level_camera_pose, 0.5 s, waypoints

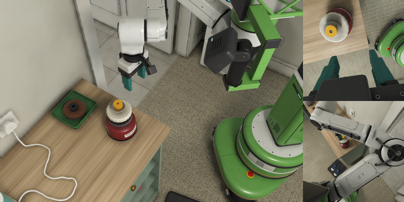R -58 789 630, 0 100 1, 62 0 78, 60. Base. Camera 1080, 0 82 57, 100 0 0
R486697407500600501562500578060 B500500500

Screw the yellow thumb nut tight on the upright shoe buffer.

R486698408500600501562499578060
